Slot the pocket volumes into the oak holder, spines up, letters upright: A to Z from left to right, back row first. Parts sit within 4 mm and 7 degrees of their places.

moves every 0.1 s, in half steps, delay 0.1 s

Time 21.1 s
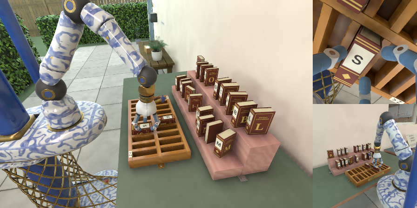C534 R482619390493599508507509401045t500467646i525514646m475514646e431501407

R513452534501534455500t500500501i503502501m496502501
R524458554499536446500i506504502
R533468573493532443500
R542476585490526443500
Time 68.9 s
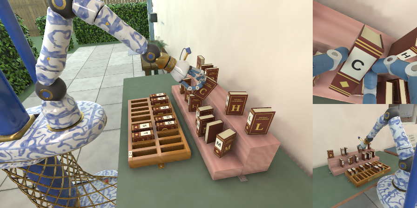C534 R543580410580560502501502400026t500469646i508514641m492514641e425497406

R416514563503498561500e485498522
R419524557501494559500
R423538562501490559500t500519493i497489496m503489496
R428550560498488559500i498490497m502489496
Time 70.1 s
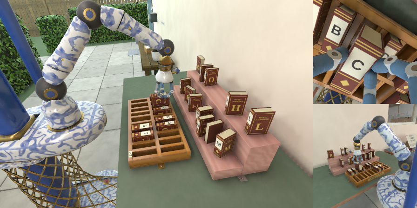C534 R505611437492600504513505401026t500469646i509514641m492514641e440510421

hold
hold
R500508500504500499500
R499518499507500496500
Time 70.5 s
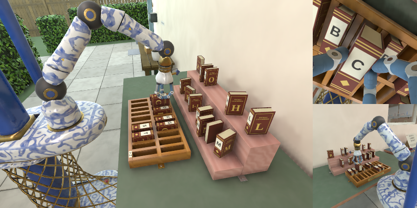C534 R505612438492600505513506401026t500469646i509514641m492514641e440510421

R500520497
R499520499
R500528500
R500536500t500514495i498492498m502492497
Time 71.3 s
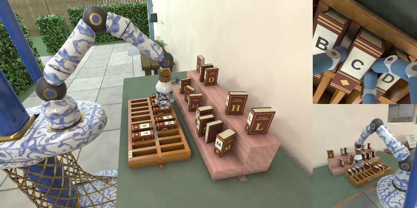C534 R505624437493600507513508401029t500466647i509514641m491515641e444514421

R500500500
hold
Rt500498500i503501501m498501501
Rt500496500i514504504m488503503
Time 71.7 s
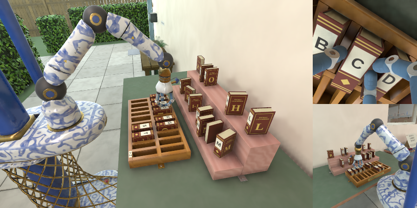C534 R505624437494600507513508401032t500465647i510515641m490515641e444514421

Ri520507505m484503504
Rt500499500i522507505m485502504
R501500499i521505504m490501502
Ri517505503
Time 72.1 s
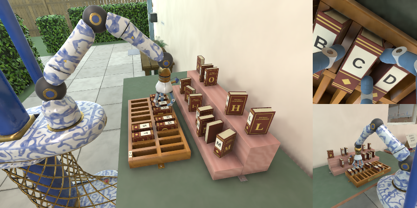C534 R505624438494600507513508401052t500462647i529517645m474518646e444514421

R501496499t500502500i503500501m498499501
R499488499501500499500t500505500i496499500
R499476499500502494500t500504500
R502460496500508483500i494498499
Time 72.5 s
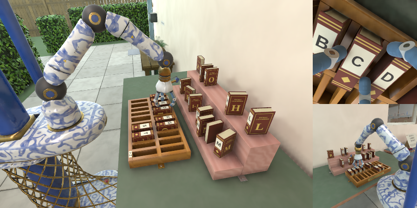C534 R505621437496600508512508401055t500466647i535519647m471517647e442512421

R506448489499512470500i494498499
R518440472498516458500i498500500m501499500
R532438456497520448500t500504499i495498499m505497498
R547444442496520446500t500501500i498499500m500501500
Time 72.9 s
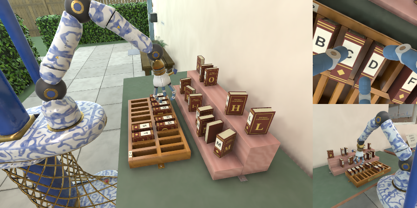C534 R510608431527596506503505400050t500468646i530518647m473515646e428501418

R556448434494516448500t500499500m499501500
R561454428493512449500
R563458424493510449500
R567460420493508449500
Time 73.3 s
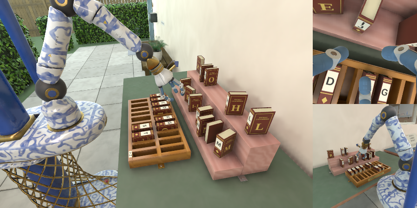C534 R524597416562579498494503400050t500467646i529517646m472516646e422497416

R572462418493504449500
R572468418494502450500
R573470417494500450500e549522467
R573474420496496449500e562532469
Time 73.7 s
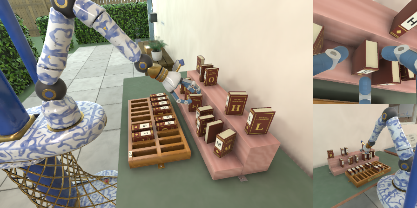C534 R538590400584555494492502400050t500467646i529517646m472516646e426498410

R571478427496494449500
R563486435498494455500
R551494452500494462500
R538500470499496476500
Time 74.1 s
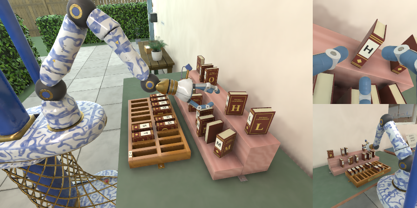C534 R554584385598520498498502400050t500467646i529517646m472516646e443509402

R524506485499498487500
R510506493499500493500
R503502497500500497500
hold
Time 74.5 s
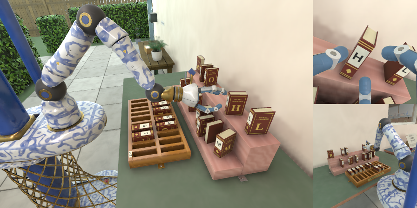C534 R557584383599514499499502400050t500467646i529517646m472516646e447512400

hold
R513506499500502500500
R528512498500504500500
R540518495500504500500
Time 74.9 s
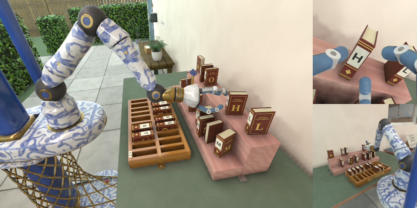C534 R559585382599514498498502400050t500467646i529517646m472516646e448513400

R541522494t500502500i498498500m502499500
R531516495t500508500i493496500m506496500
R518510496t500511500i490494500m510494500
R509504497t500506500i495497500m504497500
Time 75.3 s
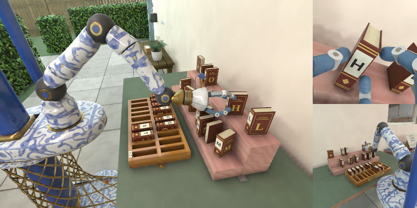C534 R567589382599514497497502400041t500472646i525514647m475514646e453519400

Rt500505498i492495497m507496497
Rt500513494i484490491m516490491
Rt500521489i476485484m524485484
Rt500521489i482486488m518486488
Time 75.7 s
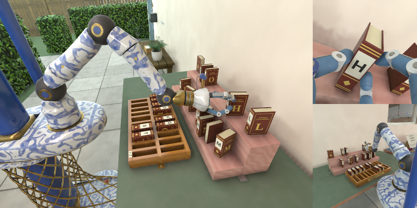C534 R568589381599514497497502400022t500475646i511512642m489512642e454520400

Rt500525488i489485492m511485492
R499498501t500523490i488486492m512486492
R496490501500502503500i488486491
R492478500500504506500
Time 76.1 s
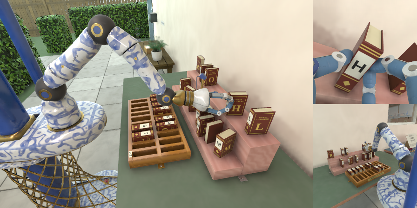C534 R568589381599515496496502400018t500475646i506511641m494511641e453519400

R482464501501508518500
R470456503502512531500
R450454506503516544500
R436462505507518554500
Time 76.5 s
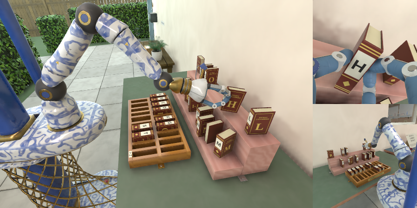C534 R563582381594531490489501401018t500475646i506511641m494511641e446511402

R426474504511516561500
R422484502514512564500
R418496501514506564500
R415508501515498563500
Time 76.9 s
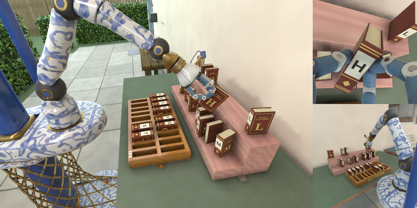C534 R545579382570570485478501402018t500475646i506511641m494511641e430500403

R418522501515490560500
R421532501515482560500
R426544501514476561500
R434556500511472558500
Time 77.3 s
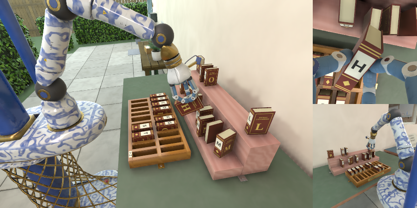C534 R526585382532595498486502401018t500475646i506511641m494511641e429499397

R442572500508468555500
R452584499507468551500
R469586499503476538500e563556479
R484578498501486524500e548546487
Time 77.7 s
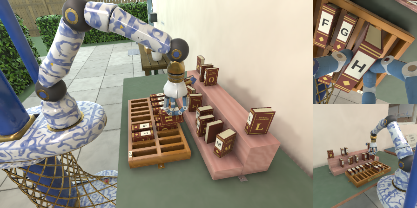C534 R512604383490599505509506401018t500475646i506511641m494511641e444510391

R493554498500494511500e531530495
R497532500
R499516501
R500504500
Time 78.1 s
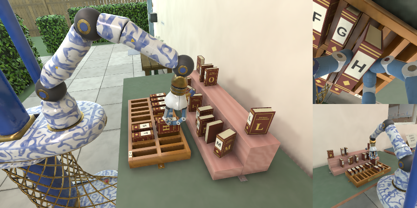C534 R511612383485599505511507401018t500475646i506511641m494511641e448515390

hold
hold
R500510497
R500520497503500500500
R500522500
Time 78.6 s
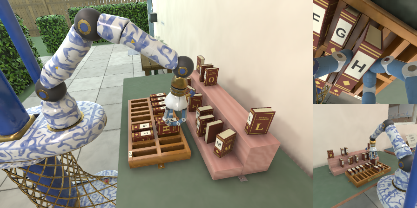C534 R511613382485599505511507401018t500475646i506511641m494511641e449515390

R500522500
R500530500
R500538500i489487491m511487491
R500534500t500518493i494490495m505490495
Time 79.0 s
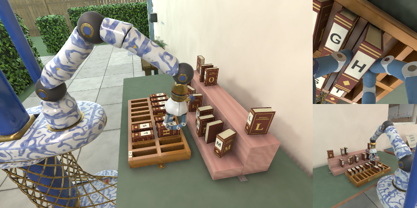C534 R512620382485599506511508401018t500475646i506511641m494511641e451518389

R500526500t500508498i506497502m494497502
R500512500t500501500i514501505m486502505
Rt500501500i516502505m484502505
Rt500501499i514503504m486503504
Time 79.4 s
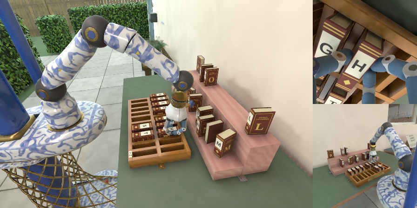C534 R512625382485599506511508401027t500474647i514513645m486513644e453520389

R499500499i510501502m489500502
Ri507499501m492499501
Rt500501500i502498500m495498501
Rt500497500i501501500m494501501
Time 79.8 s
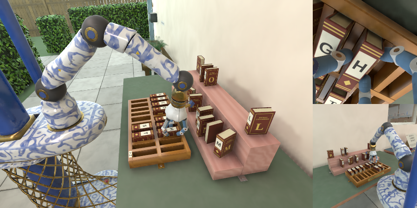C534 R512625382485599506511508401041t500474647i526514647m473514647e453520389

Ri500501499m496501500
R500498500t500497499m499501499
Rt500499500i499500500m504500499
R500492500499500499500t500496500i502502500m501502499
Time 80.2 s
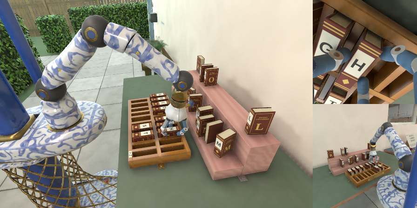C534 R512625382485599506511508401046t500470646i526514647m470515647e453520389

R500482500499500496500
R499468501496500487500t500498500m500501500
R500454506492500474500m500501500
R500450517490500460500
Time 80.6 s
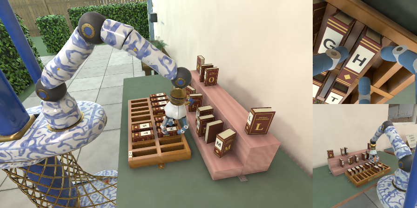C534 R512620382492600504512505401049t500467646i528516647m471516647e446512391

R501452533489502447500
R504460545490502440500
R510472554493500435500
R514482561498498433500
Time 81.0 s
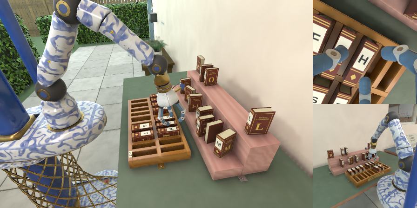C534 R513611389527596497511494401050t500467646i528516647m471517647e432501397

R515486568500496434500
R518492571505494435500
R521498571509494434500
R525504567513494435500e561538533
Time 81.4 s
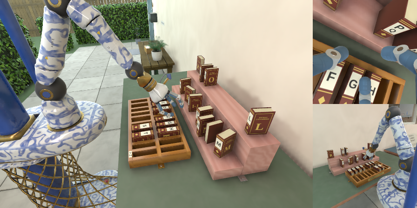C534 R518607406574567500509490401050t500467646i528516647m471517647e427498406

R525506567514492437500
R525510559517492442500
R524512543517494451500
R523514528512494464500
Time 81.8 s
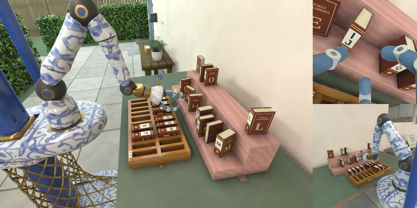C534 R524607419595529510511498401050t500467646i528516647m471517647e445512413

R519514515509496478500
R514510506506498489500
hold
hold
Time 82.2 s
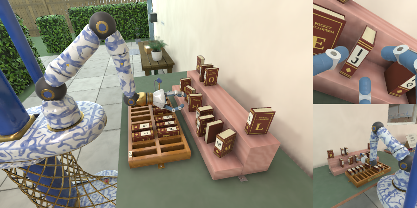C534 R527608423598514514514502401050t500467646i528516647m471517647e451519414

hold
R514506500
R530514502500502500500
R541520503
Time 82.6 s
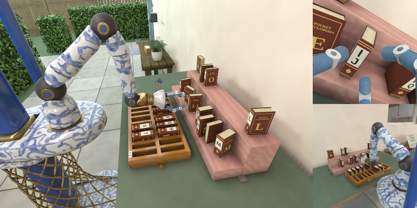C534 R528609423598514514514502401050t500467646i528516647m471517647e452520414

R544522500t500502500i498498500m502498500
R534518498t500508500i493496500m507496500
R520510501t500511500i490494500m510494500
R508504500t500502499i497498499m503498499
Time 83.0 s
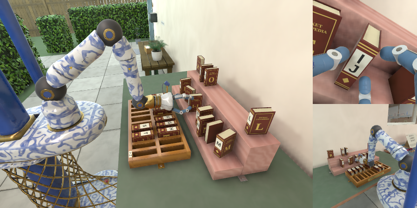C534 R538613423598514513513502401040t500472647i524514647m475514647e456526414

R503500500t500507497i489494495m511494495
Rt500516492i481488489m519488489
Rt500522490i477485486m523485486
Rt500522490i485486490m515486491
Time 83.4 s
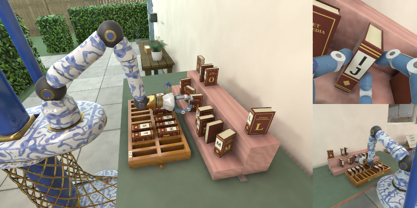C534 R538614423598514513513502401023t500474646i512511642m488511642e456526414

Rt500525488i491485493m508486494
R499498499i495485495m504485495
R493490498t500523489i496484494m503484494
R485480495t500523490i488487490m511487490
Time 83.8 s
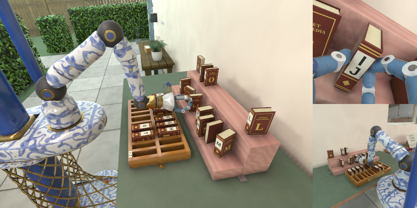C534 R538613423598514513513502401018t500474646i507511642m492511641e456525413

R471466481497502506500
R461456465493504515500
R460452447486506532500e414406482
R464454435482510548500
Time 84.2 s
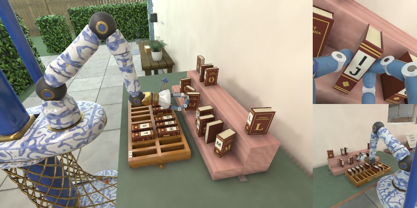C534 R531606417597523510511499401018t500475646i506511641m493511641e444511410

R465460431480512557500
R468466431483510563500
R474472431488508566500i490486491m510486491
R475476430490508568500
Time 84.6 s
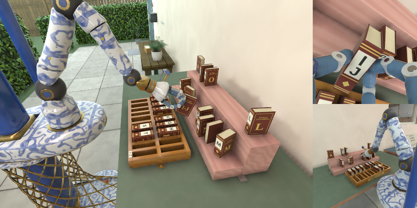C534 R524599402578562498507489401018t500475646i506511641m493511641e423496404

R478480430492506568500
R482484432498506568500
R485494432507504568500
R485504435511500567500
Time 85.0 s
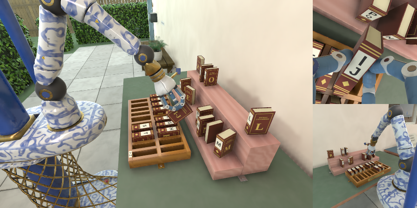C534 R518597388544589492508487401018t500475646i506511641m493511641e423496401

R486516439515498565500
R489532445518498560500
R494552459514498544500
R496564473511498526500
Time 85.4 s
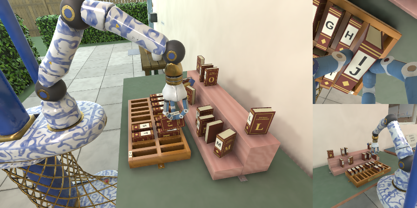C534 R513602374493600504511504401018t500475646i506511641m493511641e446512390

R497552489505500511500i491485491
R499534496
R500516500
hold
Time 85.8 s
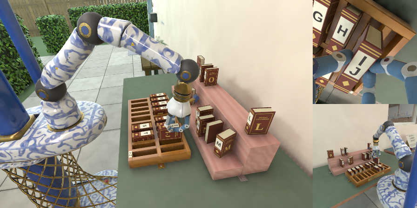C534 R513612371484599507511509401018t500475646i506511641m493511641e450518388

hold
hold
R500510500500496497500
R500520500500494494500
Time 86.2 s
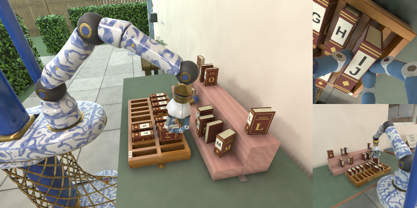C534 R513612371485599507511508401018t500475646i506511641m493511641e451518388

R500522500
R501520499
R500530500
R500540500t500518493i491491494m507489494
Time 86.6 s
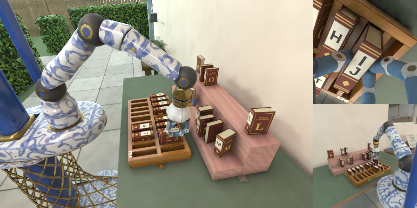C534 R513619371487599507514508401018t500475646i506511641m493511641e452519387

R500536500t500506498i498496498m502496498
R500526500t500499500i501500500m499500500
R499512499
hold
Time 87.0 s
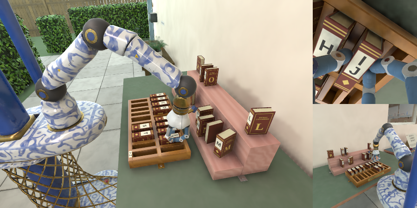C534 R513625371487599507514508401021t500473647i507512641m492512641e454522387

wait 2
Rt500498499i503502500m497502500
Rt500497499i504502500m496502500
hold
Rt500499500i505501501m496501501
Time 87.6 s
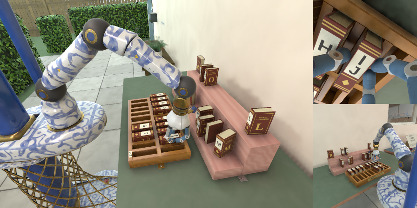C534 R513625371487599507514508401026t500470646i510514641m489513641e454522387

hold
R500498500i502500501
R500490500i501501501m498501501
R500480500i503501501m497501501
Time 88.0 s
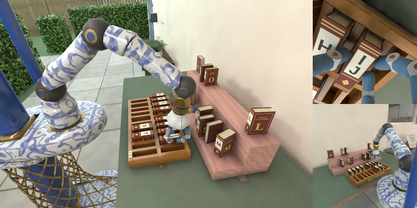C534 R513625371487599507514508401030t500470646i513514642m487514642e454522387

R499464501500504494500t500500501i508501503m493501503
R498446504502510487500t500501501i509501503m491501503
R498444518504520475500i508500503m492500503
R499460545504534458500i505500501m495500502
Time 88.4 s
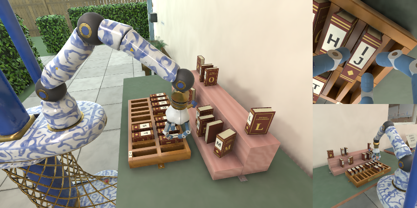C534 R513615372495600508509508401039t500470647i521515645m479515645e446512388

R498474574501538446500i503500501m497500501
R499480595497534442500i502500500
R500486608493526443500
R503490613490518446500i501500500m499500500
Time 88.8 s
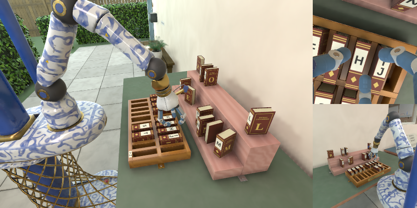C534 R514610389537593504487510401042t500470647i525515646m475515646e428498399

R504492618492508447500
R507494623490498449500
R508496622489490450500
R508498622491484450500
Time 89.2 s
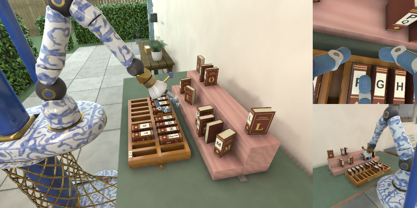C534 R516608416569572497487509401043t500470647i526515646m474515646e424498415

R509498621493476452500
R511500619494470453500
R512502618498466455500e548554559
R515502615501462455500e552564558
